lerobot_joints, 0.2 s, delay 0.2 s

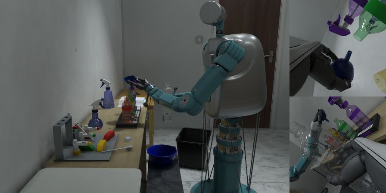R joints 0 19 16 80 114 -89 -9, 356 -231 823, -28 96 7, 96 28 -3, 39, tips 15 16 123, 21 75 125, 4 66 128. L joints 44 7 -63 82 -113 -31 49, 591 -83 1000, 92 0 39, 10 97 -24, 40, tips 15 -8 125, 16 -82 125, 6 -45 62. Torso joints 268. Base. Camera 401 1464 1225, 7 -98 -21, -100 -7 -2
{"right_j1.pos": 0.2, "right_j2.pos": 19.3, "right_j3.pos": 16.5, "right_j4.pos": 80.2, "right_j5.pos": 114.1, "right_j6.pos": -88.7, "right_j7.pos": -8.9, "right_grip.pos": 41, "right_thumb_x.pos": 14.5, "right_thumb_y.pos": 16.2, "right_thumb_z.pos": 123.1, "right_index_x.pos": 20.6, "right_index_y.pos": 74.9, "right_index_z.pos": 124.6, "right_middle_x.pos": 3.9, "right_middle_y.pos": 66.2, "right_middle_z.pos": 128.3, "left_j1.pos": 44.0, "left_j2.pos": 7.4, "left_j3.pos": -63.5, "left_j4.pos": 81.5, "left_j5.pos": -112.9, "left_j6.pos": -30.6, "left_j7.pos": 49.1, "left_grip.pos": 42, "left_thumb_x.pos": 15.1, "left_thumb_y.pos": -8.4, "left_thumb_z.pos": 124.5, "left_index_x.pos": 15.5, "left_index_y.pos": -82.3, "left_index_z.pos": 125.4, "left_middle_x.pos": 6.2, "left_middle_y.pos": -44.7, "left_middle_z.pos": 62.3, "t1.pos": 268.4, "forward.pos": 0.0, "left.pos": 0.0, "turn_left.pos": 0.0}

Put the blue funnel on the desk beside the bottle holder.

{"right_j1.pos": 0.1, "right_j2.pos": 19.4, "right_j3.pos": 16.5, "right_j4.pos": 80.4, "right_j5.pos": 114.0, "right_j6.pos": -88.6, "right_j7.pos": -8.8, "right_grip.pos": 26, "right_thumb_x.pos": 15.9, "right_thumb_y.pos": 40.2, "right_thumb_z.pos": 119.1, "right_index_x.pos": 20.4, "right_index_y.pos": 66.3, "right_index_z.pos": 123.6, "right_middle_x.pos": 4.7, "right_middle_y.pos": 47.4, "right_middle_z.pos": 121.3, "left_j1.pos": 34.4, "left_j2.pos": 13.7, "left_j3.pos": -56.5, "left_j4.pos": 94.7, "left_j5.pos": -103.9, "left_j6.pos": -41.9, "left_j7.pos": 63.5, "left_grip.pos": 26, "left_thumb_x.pos": 16.1, "left_thumb_y.pos": -18.8, "left_thumb_z.pos": 123.5, "left_index_x.pos": 16.1, "left_index_y.pos": -72.1, "left_index_z.pos": 124.6, "left_middle_x.pos": 6.2, "left_middle_y.pos": -44.8, "left_middle_z.pos": 62.2, "t1.pos": 268.4, "forward.pos": 0.0, "left.pos": 0.0, "turn_left.pos": 0.0}
